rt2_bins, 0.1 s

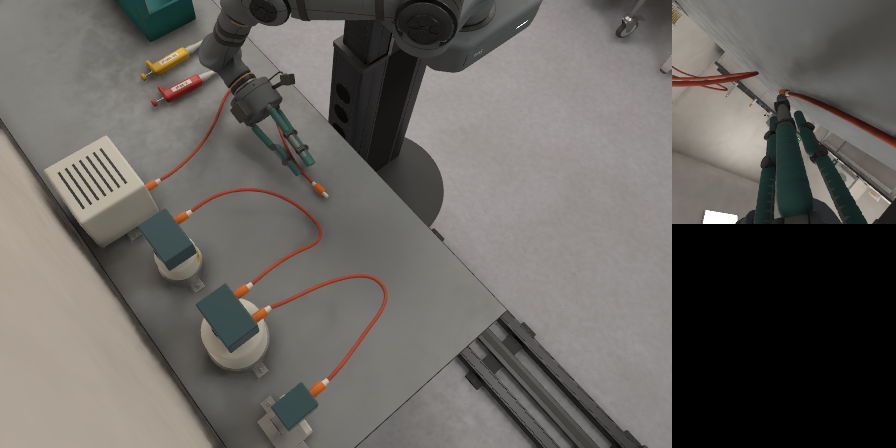R 48 -374 42, 93 5 -36, -36 -3 -93, 32. Base. Camera 533 -759 1064, -29 31 -91, 63 77 6

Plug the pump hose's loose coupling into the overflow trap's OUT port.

0 135 128 126 127 126 126 191 128 128 128
